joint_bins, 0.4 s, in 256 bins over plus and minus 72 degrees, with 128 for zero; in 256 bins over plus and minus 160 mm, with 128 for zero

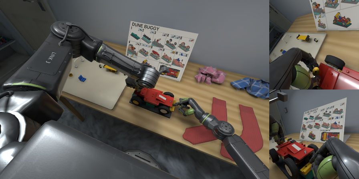R joints 16 41 -43 93 128 -25 -40, 440 -65 63, -5 85 -52, 89 28 37, 0, tips 21 44 80, 17 49 125, 6 43 75, -10 40 66, -22 39 60. L joints 89 28 -113 111 57 -97 142, 443 159 101, -1 0 -100, -60 -80 1, 17, tips 14 -31 124, 23 -64 125, 6 -62 124, -10 -40 62, -21 -40 56. Torso joints 446. Base. Head 22 55. Camera 88 25 624, 53 22 -82, 38 -93 0

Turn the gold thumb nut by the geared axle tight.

128 128 128 128 128 128 128 0 128 128 128 128 128 128 128 128 128 128 128 128 128 128 128 138 152 112 144 95 182 62 3 128 127 128 128 130 128 128 129 127 128 127 125 127 127 126 129 128 128 128 128 128
